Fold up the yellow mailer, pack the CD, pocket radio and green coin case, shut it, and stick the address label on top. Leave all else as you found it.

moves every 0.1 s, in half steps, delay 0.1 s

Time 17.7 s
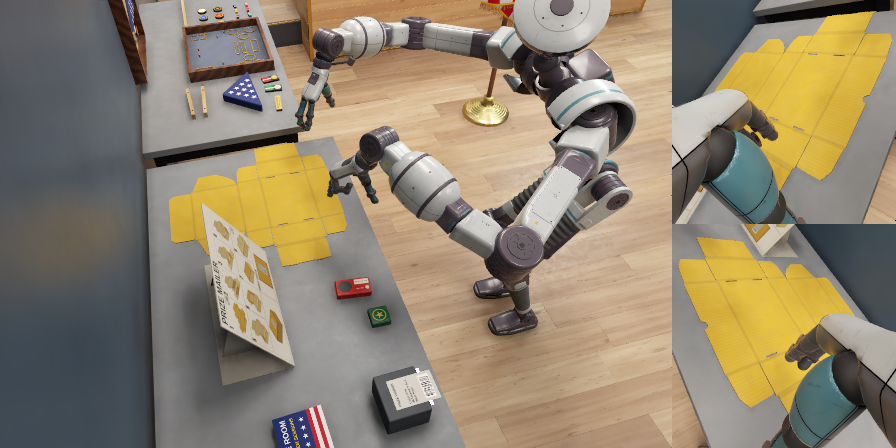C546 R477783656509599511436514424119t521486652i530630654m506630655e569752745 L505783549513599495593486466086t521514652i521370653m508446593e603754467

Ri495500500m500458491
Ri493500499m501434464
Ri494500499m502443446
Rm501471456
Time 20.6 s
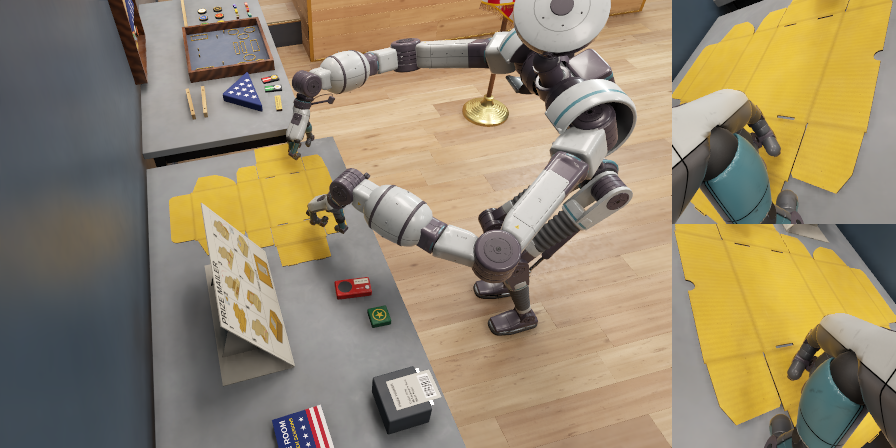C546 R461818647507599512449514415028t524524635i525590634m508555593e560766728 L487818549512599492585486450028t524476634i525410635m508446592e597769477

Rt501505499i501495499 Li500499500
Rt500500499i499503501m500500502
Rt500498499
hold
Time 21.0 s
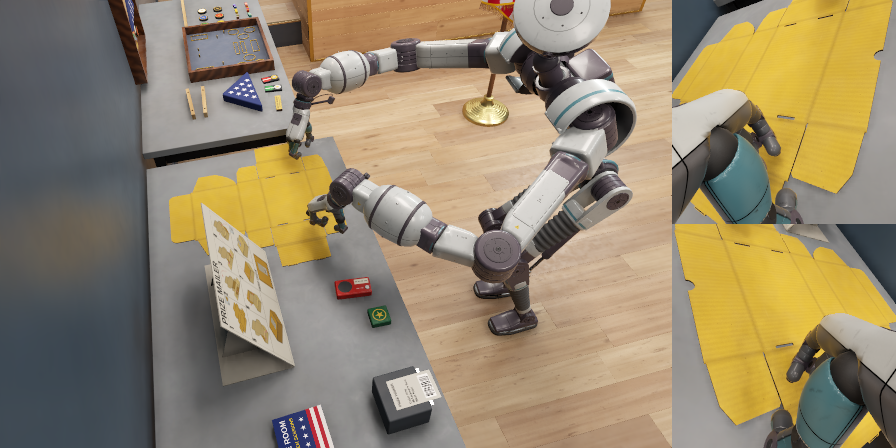C546 R461818647507599512449514415023t524527634i525588634m508554591e560766728 L487818549512599492585486450027t524475633i525409635m508446593e597769477

hold
Rt500499500
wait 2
Li503505503
Li504509497
Li504510497
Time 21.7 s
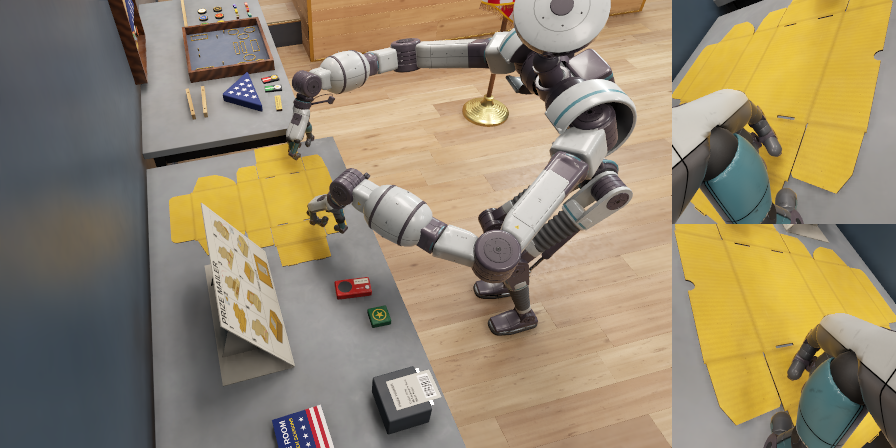C546 R461818647507599512449514415026t524526633i525591635m508554593e560766728 L487818549512599492585486450026t524475633i527412637m508446593e597769477

Li503510496
Li502509496
Li502509495
Li501509495
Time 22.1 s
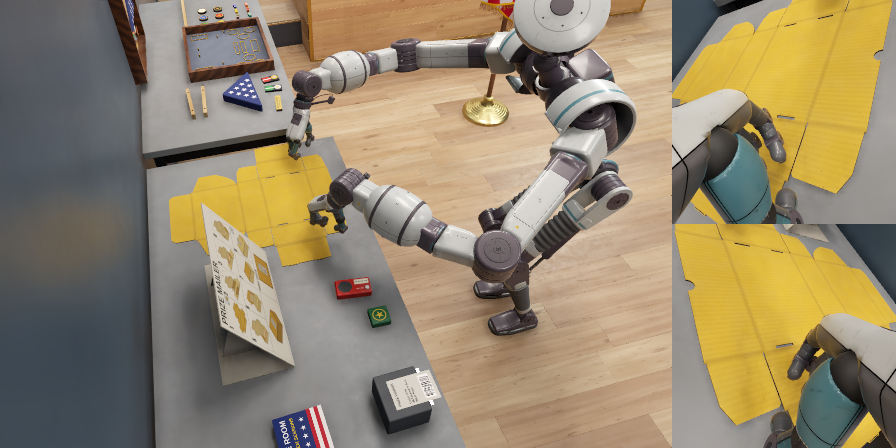C546 R461818647507599512449514415026t524526633i525591635m508554593e560766728 L487818549512599492585486450019t524475633i531425630m508446593e597769477

Li500508494
Li500508494
Li500507494
Li499507494
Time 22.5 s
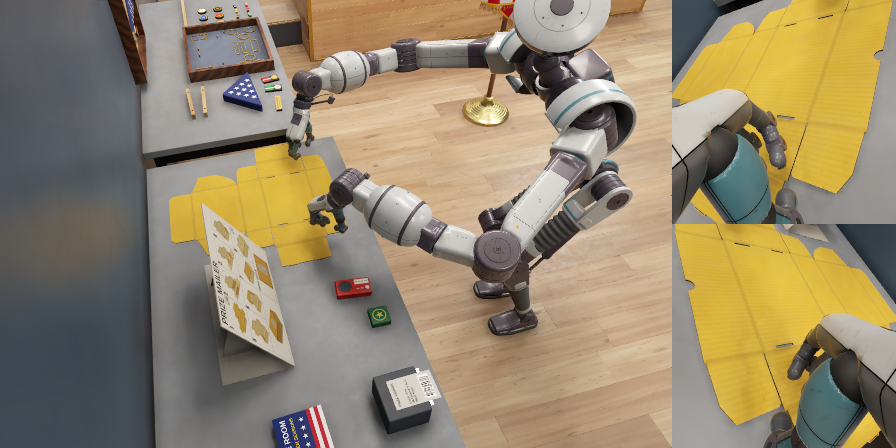C546 R461818647507599512449514415026t524526633i525591635m508554593e560766728 L487818549512599492585486450013t524475633i531436623m508446593e597769477

Li499506493
Li498506493
Ri503495503 Li499506493
Ri504491497 Li499505493
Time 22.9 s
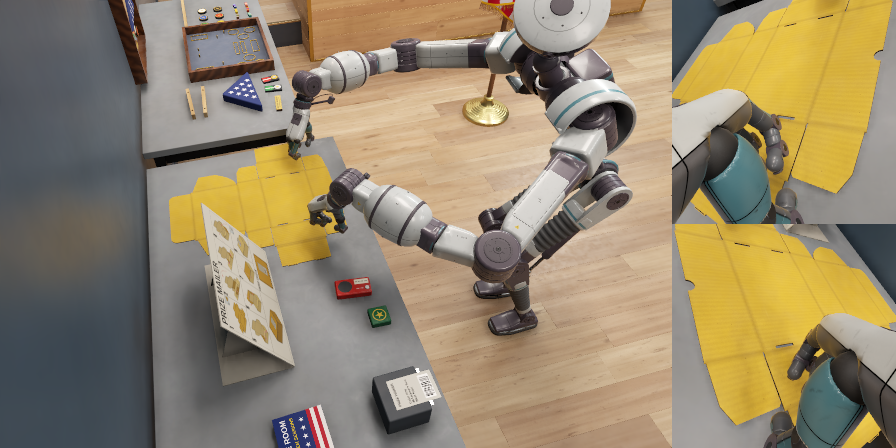C546 R461818647507599512449514415026t524526633i525591635m508554593e560766728 L487818549512599492585486450009t524475633i530444614m508446593e597769477

Ri504490497 Li500505493
Ri503491496 Li500504493
Ri502491495 Li500504492
Ri502491495 Li499504492
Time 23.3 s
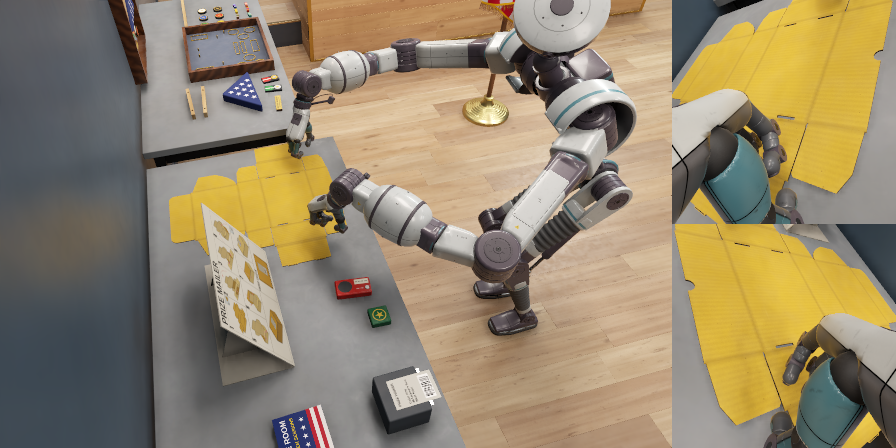C546 R461818647507599512449514415020t524526633i530578632m508554593e560766728 L487818549512599492585486450006t524475633i529450605m508446593e597769477

Ri501492495 Li499503492
Ri501492494 Li500503492
Ri500492494 Li500502492
Ri500493494 Li500502493
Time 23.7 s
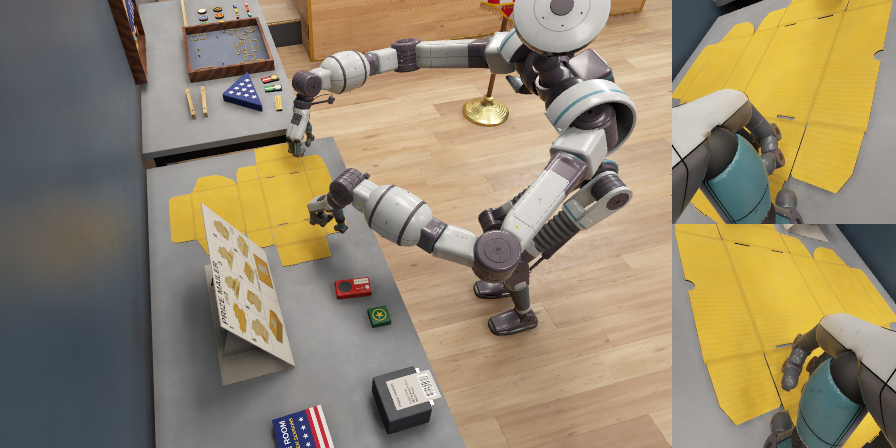C546 R461818647507599512449514415015t524525633i532567624m508554593e560766728 L487818549512599492585486450004t524475633i529455594m508446593e597769477

Ri499493494 Li500500495
Ri499494493 Li500499496
Ri499494493 Li500498497
R500504500i500494493 L500504500i500498497
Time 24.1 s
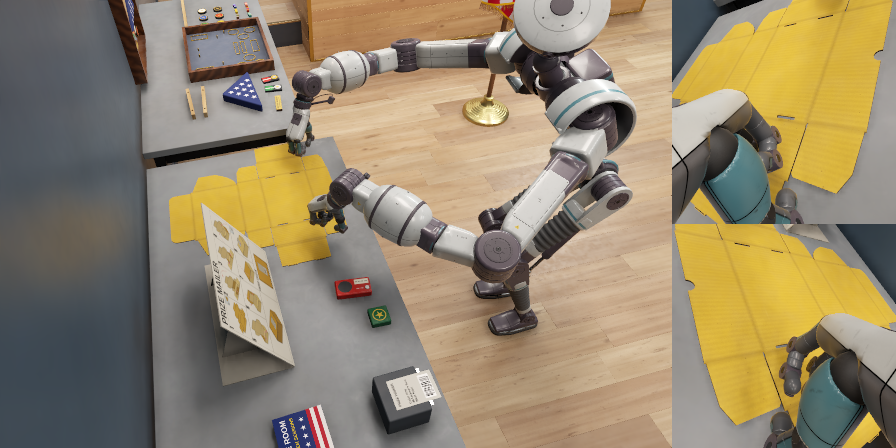C546 R461818647507599512449514415010t524525633i531558616m508554593e560766728 L487818549512599492585486450004t524475633i529455587m508446593e597769477

R500522500i500495493 L497522504i500498497
R500542502i499495493 L497542506i500498498
R500550502i499496493 L497548506i501498498e501514506
R498542502i499496493 L498542502i501498498
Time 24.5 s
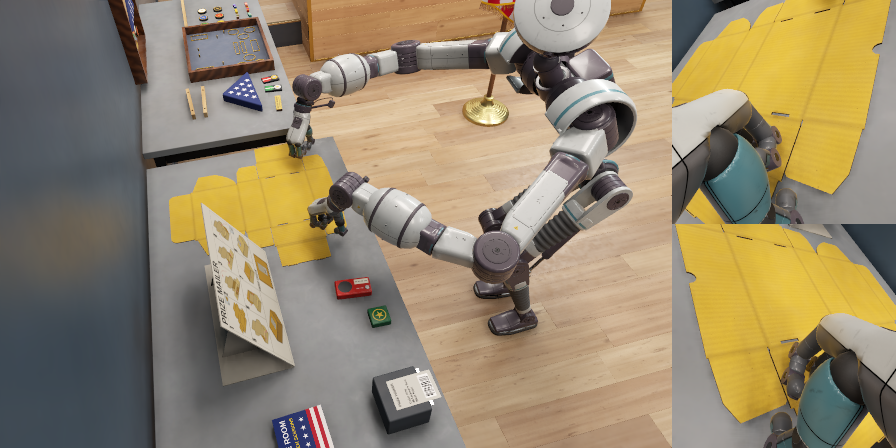C546 R461823648508599512449514415007t524525633i530551607m508554593e561768728 L486824550512599492585486450006t524475633i529452583m508446593e597771478

R500534500i500497492 L498534500i501498498
R502532498i500497492 L502534498i500498498
R502526498i500497493 L500524498i500498498
Ri500498493
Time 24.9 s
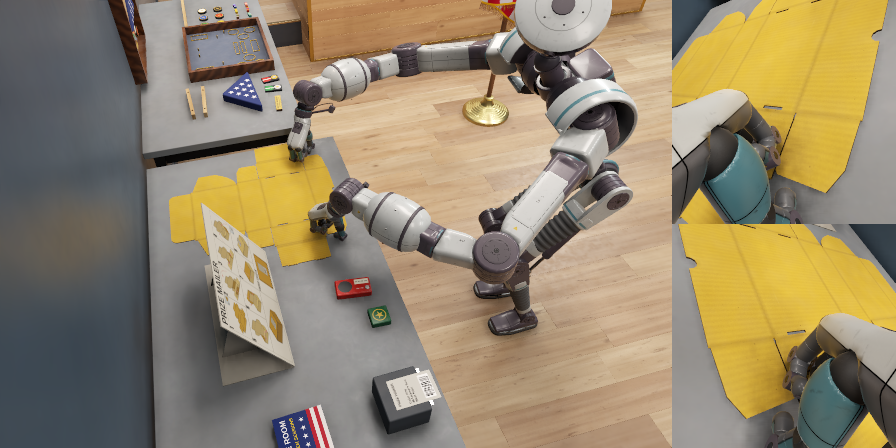C546 R461828648507599512449514415004t523526631i530547596m508554593e561770727 L486828550511599492585486450006t523474631i530449581m508446593e597773479

Ri499498492
Ri500499494
Ri500501496
R499520494i500502497 L496518503
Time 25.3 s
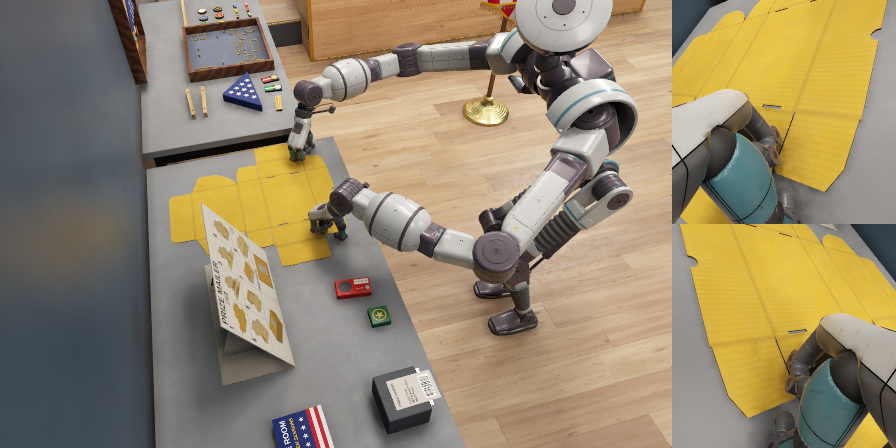C546 R461828648507599512449514415003t523526631i529545588m508554593e561771727 L486828550512599492585486450007t524474631i530448580m508446593e597773479

R500516488i500502497 L495514509
R500512482i500502497 L492512515
R503508478i501502497 L492510517
R502500482i501502498 L494504515
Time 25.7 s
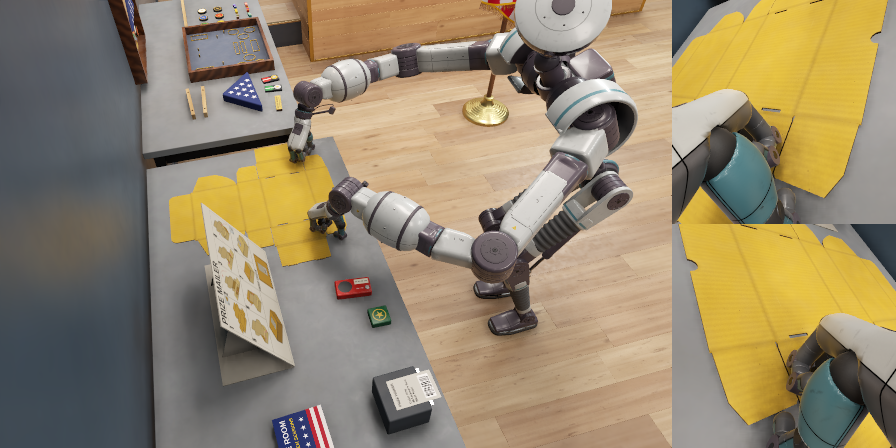C546 R461828646507599512449514415005t522526631i529548584m508554593e561771726 L486828551512599492585486450008t523475632i530448580m508446593e596773480

R501492490i501502498 L497494510
R501478490i500502498 L499480510
R504462486i500502498 L498464512
R507450481e492478501 L498452518
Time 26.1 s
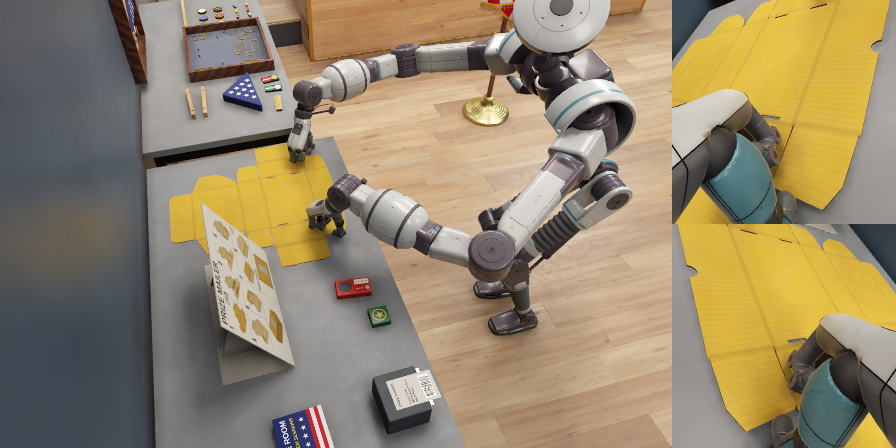C546 R461825644507599512450514415008t522524634i530551581m508554593e561770726 L485826553512599492585486450009t521477634i530448580m508446593e595773480

R507450477i500501499e490476499 L495450524
R508456473498500500500 L492454529
R509460467496500499500 L491460533502498502500
R509466465492500503500 L491466537505498507500e492490503
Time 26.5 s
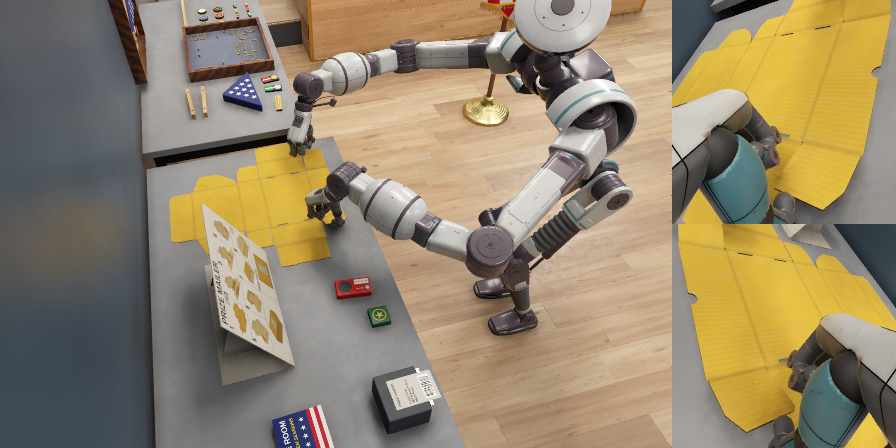C546 R463816641507599511450513415009t521524634i530552580m508554593e559766726 L484816556512599492585486450009t520477634i530448580m508446593e593770481

R509470463483500510500 L491470537510500515500
R506482473482500512500 L494482531512500518500
R502496484489502507500 L496496518
R499506494496502501500
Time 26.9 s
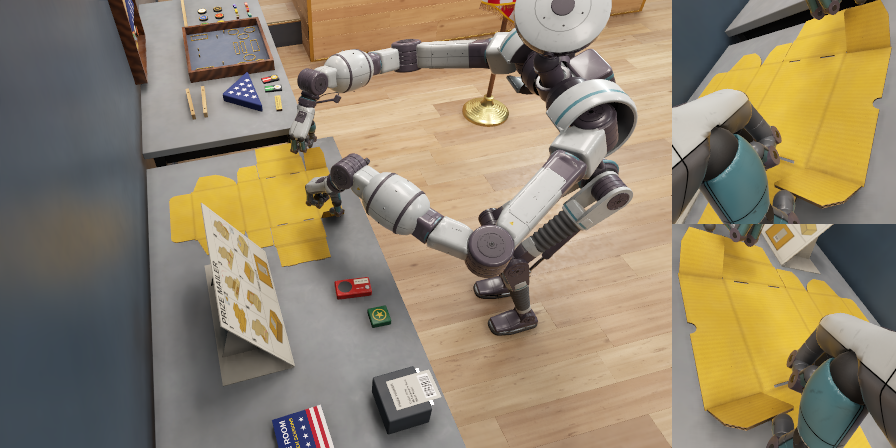C546 R464809635501600503450503414008t523525633i530552580m508554593e560767728 L483810562503600498586497449008t521475633i530448580m508446593e592769481

R499508496
hold
hold
R503502490487500508500 L495504507508500515500
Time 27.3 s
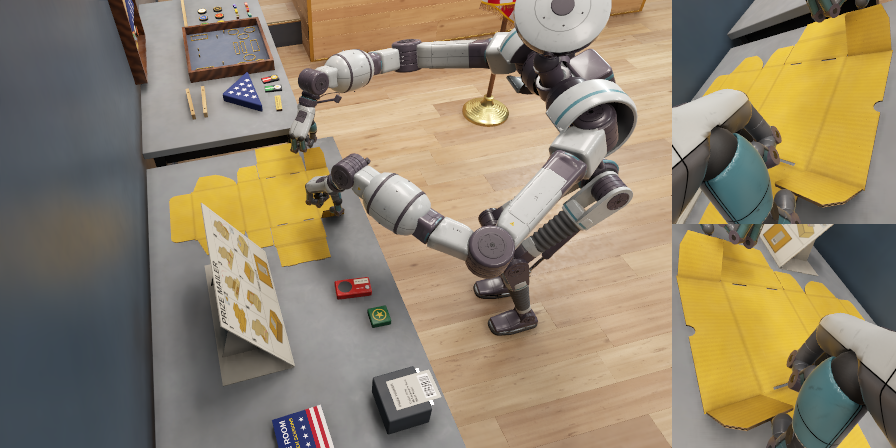C546 R464809635501600502449502414008t523525633i530552580m508554593e561767728 L483810562503600499586497449008t522475632i530448580m508446593e593769480

R506494485474502515500 L494496513514502528500
R509490481465502520500 L496494518520500535500
R509492475465502521500 L495494524521500535500
R510498473465502521500 L494502529521500535500
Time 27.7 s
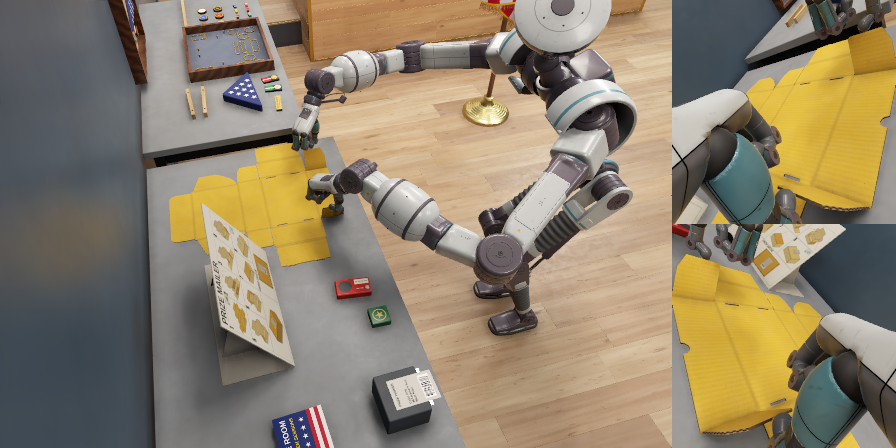C546 R465806632492599486449483415008t523525632i530552580m508554593e566771733 L481807565486599508585516450008t523475632i530448580m508446593e598773477

R511508465467502520500e539540521 L493510537520500533500
R510520457476506513500e523532507 L488522543513494522500
R507530448489512505500 L481532550507486511500
R505530444496522501500 L477534553501476504500
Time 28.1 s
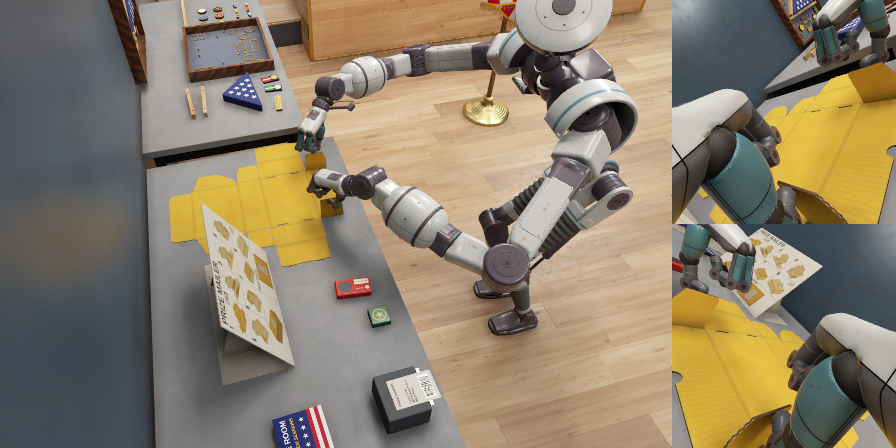C546 R467807624481593469450464422007t524526633i530552580m508554593e572777737 L480807572469593518581536454007t524474633i530448580m508446593e604781477

R509520447498530502500 L481522552500470502500
R513526451500532502500 L488526547500468502500
R512536455500530502500 L488534543499470504500e486554563
R507546463500524502500 L487548537499476504500e493548554
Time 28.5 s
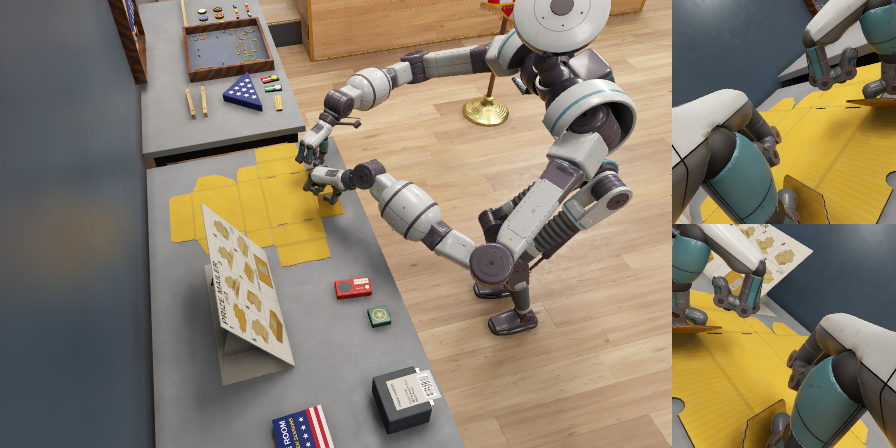C546 R468812614475593473436463433007t524525633i530552580m508554593e572782733 L476813582466593512588536471008t523475633i530448580m508446593e600792488

R504548472500516502500 L488548529500484502500
R502534486500508500500 L494532517
R500508498500500500500 L500506502
R495458522502488500500 L509460479498512500500
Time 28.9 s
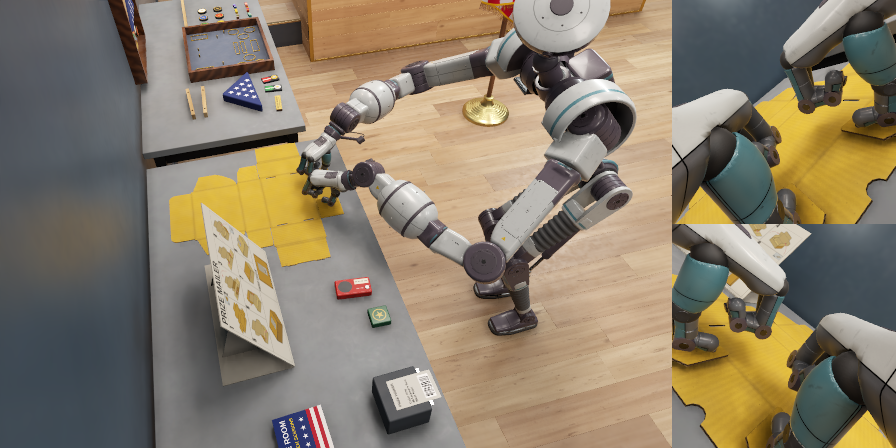C546 R469820609473593475430463439007t524525633i530552580m508554593e574790728 L474820586464593509591537479008t523475633i530448580m508446593e599800496

R488420545504476499500 L512420455498524498500
R470396560507468495500 L503396432497532492500
R453408562509468491500 L490410424496532487500
R423442560507474491500 L462442410496526487500
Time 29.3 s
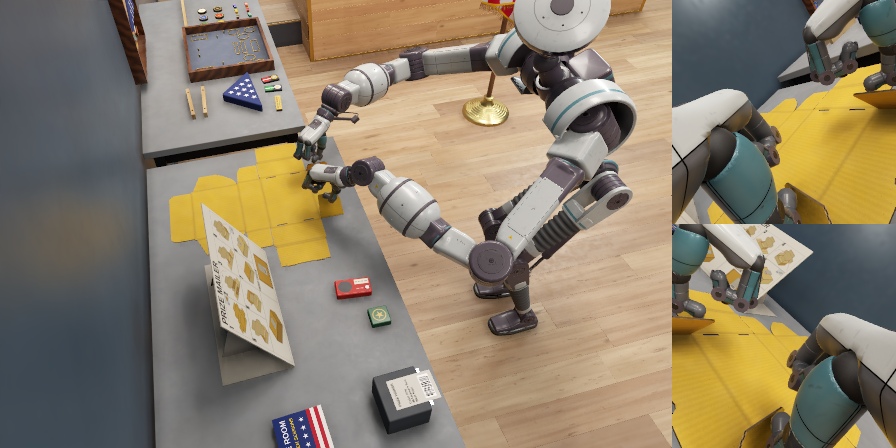C546 R466805618478594475440467427007t524525633i530552580m508554593e570779733 L475806577469594512587533464007t524475633i530448580m508446593e599789487

R399478559505482493500 L439480399499520492500
R386508555503486496500 L425506395501514494500
R390524550500490500500 L427522401502510498500
R420560528496494503500e475520444 L444556436503506504500e495508507
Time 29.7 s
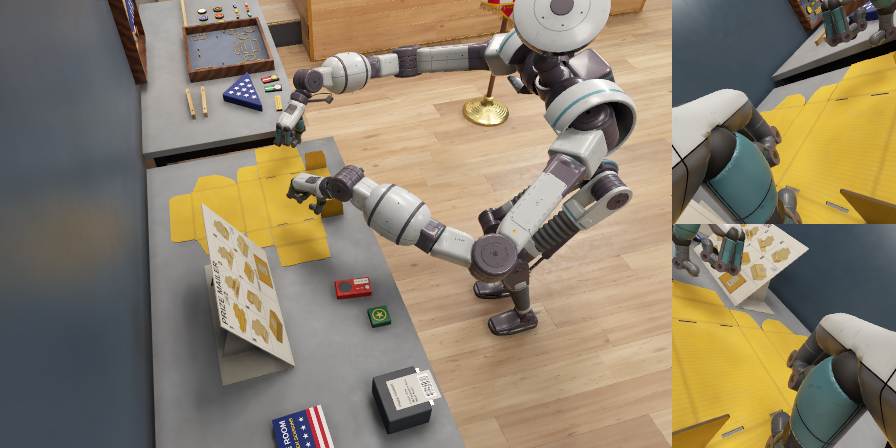C546 R446801629485596475449471419007t524525633i530552580m508554593e562772726 L464802558475596514583529453007t524475633i530448580m508446593e596776481

R455596508491498507500e495544459 L466594471505504511500e508538513
R482604498 L484604496e512548516
R494584499 L494582501e512538514
R500556500 L500556502502498502500e509524509
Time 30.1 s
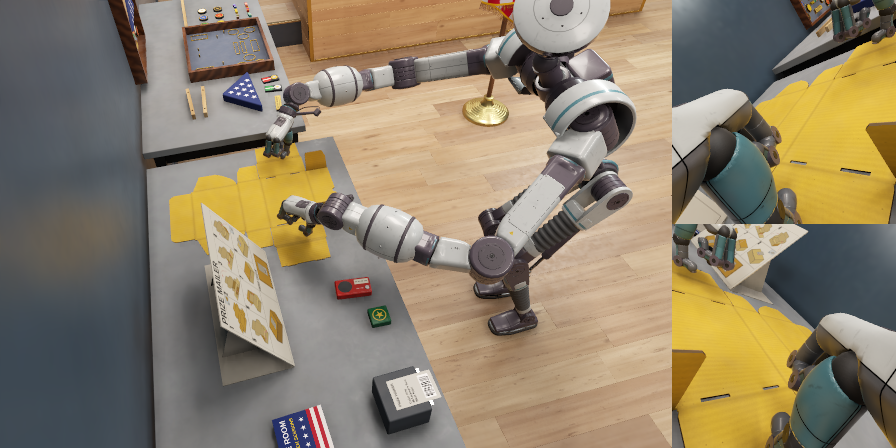C546 R438818631483594470452466419007t524525633i530552580m508554593e559778717 L457819552472594517581533451007t524475633i530448580m508446593e596780483

R504538501 L504538501
R518522502 L514522500500500500500
R532522500500502500500 L526522500500502500500
R548520502498504500500 L538522499500504500500
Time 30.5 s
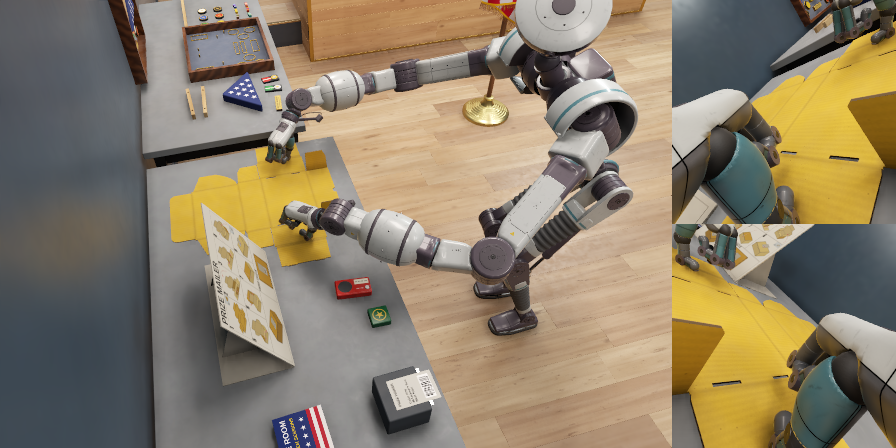C546 R440822631483594471452467419004t522528632i530552580m508554593e560781716 L459823552471594517581533451004t522471632i530448580m508446593e597783484

R558518502498506500500 L546520500502504502500
R568518503496506499500 L554520501502504502500
R570518501 L557518500504504503500
R572518502496504501500e550506563 L559518500504506503500
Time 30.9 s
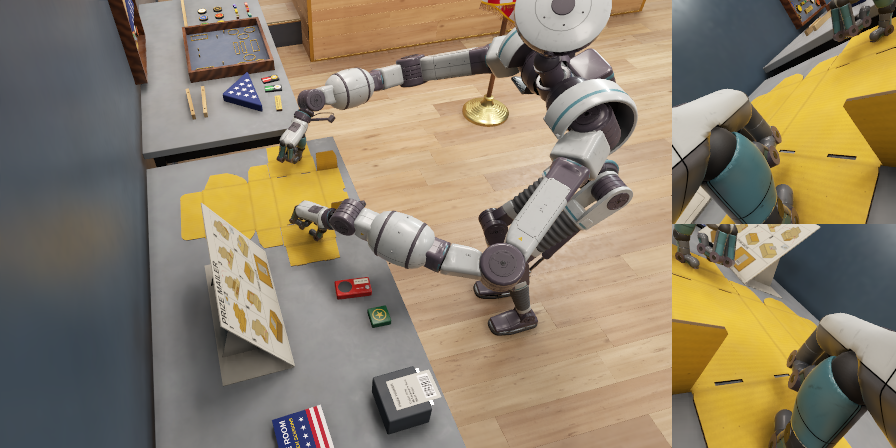C546 R451822632482595473449467421004t522529632i530552580m508554593e567782726 L468823552472595517580533449003t522470632i530448580m508446593e603784479

R572516502496506501500e548500561 L557520500504506501500
R570516501e547500557 L557520500504506501500
R566516501494504499500 L552520501
R559518500 L544520500504504503500
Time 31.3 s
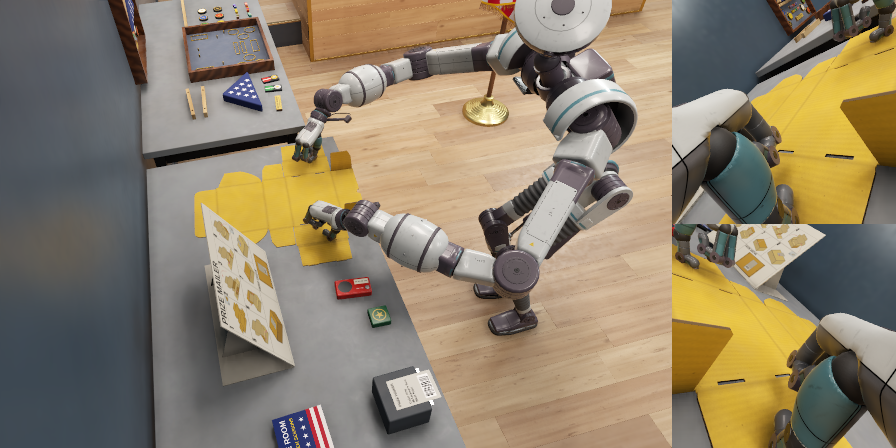C546 R465822633480594473446467422004t523529632i530552580m508554593e575781738 L479823552473594518578533446003t523470632i530448580m508446593e611784473

R546512500496502499500 L536514501
R526490500496502499500 L520492501502504500500e519488482
R502468500500502498500 L500470498500502498500
R457464504512500489500 L460464482492500487500
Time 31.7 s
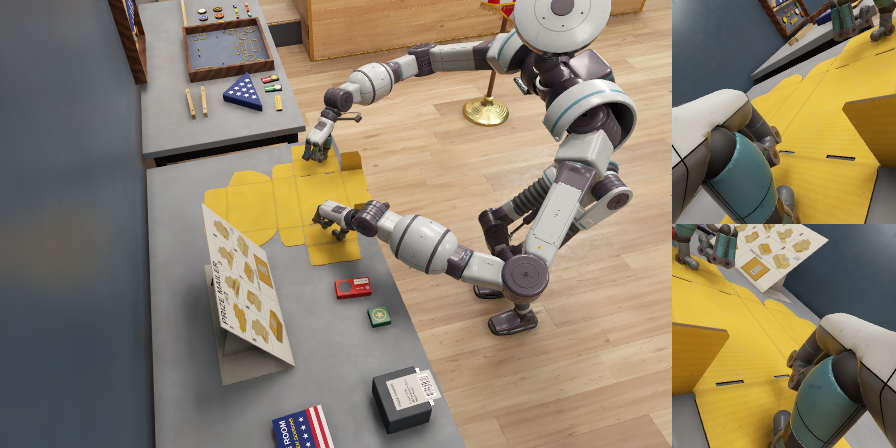C546 R472821633481594473445467424006t524527633i530552580m508554593e580780744 L485822552473595518577532444006t523473633i530448580m508446593e616784469

R418478507525500481500 L426478466483500474500
R390500507534500474500 L399498456477500465500
R384514509538500473500e391452380 L394512451473500462500
R390514509538500473500e397444369 L399512454473498464500
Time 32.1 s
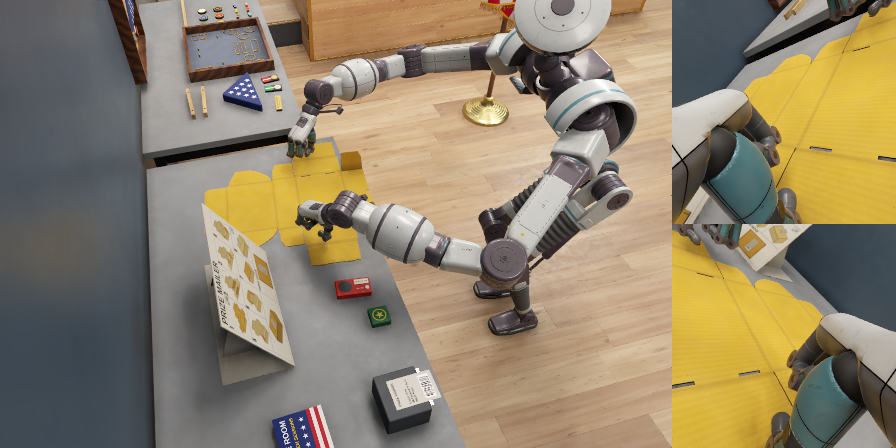C546 R457818635494599489442488420007t524526633i530552580m508554593e567775732 L471819545491599507580512442007t524474633i530448580m508446593e601776476

R398510510535500477500e406440360 L407508457474498466500
R428506507528500484500 L435502471479498475500
R463502503 L468500486487500488500
hold
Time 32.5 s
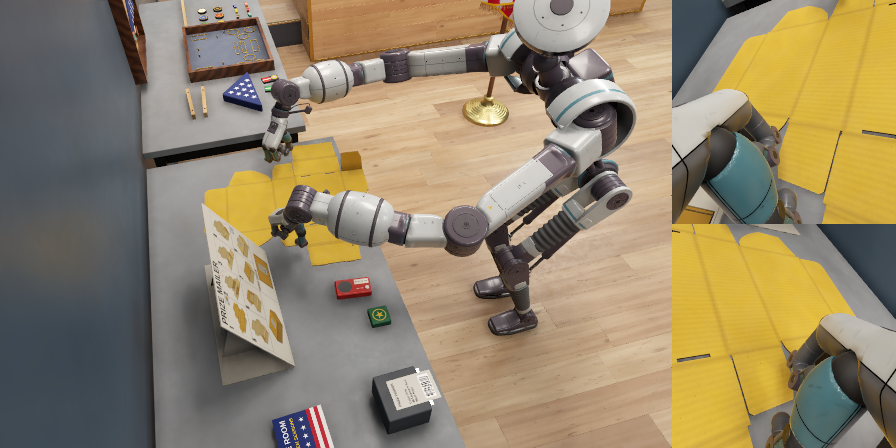C546 R440821638509599509443513419007t524526633i530552580m508554593e549765707 L456821537512599493580486442007t524474633i530448580m508446593e579765496

hold
hold
R490524499 L494526497
R482548496 L487550494500498500500
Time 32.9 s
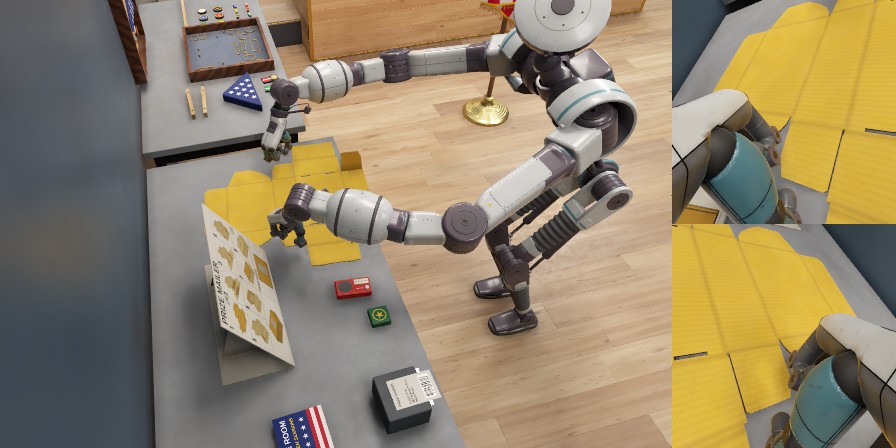C546 R440820638508599511442513420007t524526633i530552580m508554593e548764705 L456820537511599492580486442007t524474633i530448580m508446593e577764497

R485554494 L488554496
R492536499 L492536497
R500516500 L500514502
hold
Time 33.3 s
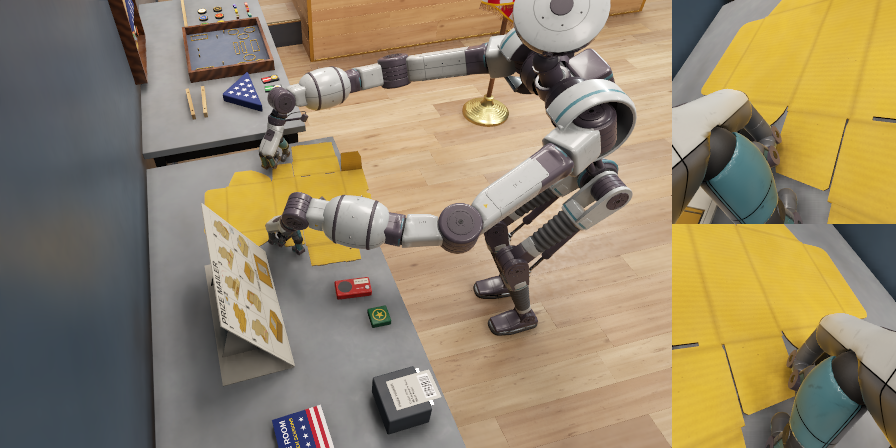C546 R437827637508599511442514419007t524525632i530552580m508554593e547766700 L454828536511599492581486443008t524475632i530448580m508446593e576767500

R501512494 L499510508
R502512486 L496510516
R503510480 L495510522
R503508480 L495508522
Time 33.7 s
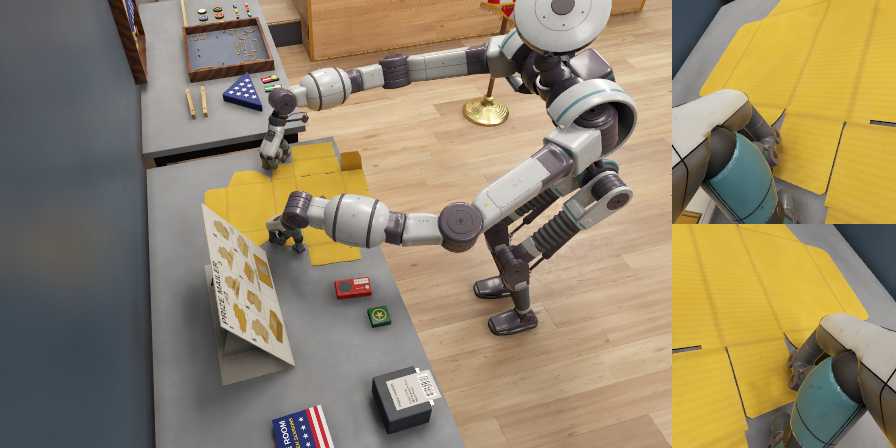C546 R438827636508599511442514420007t523525632i530552580m508554593e547767700 L454828538512599492581486443008t523475632i530448580m508446593e576767501

R502500486 L498498514
R501488492 L499486508e499488492
R501472490 L499472508
R504456484 L498456514
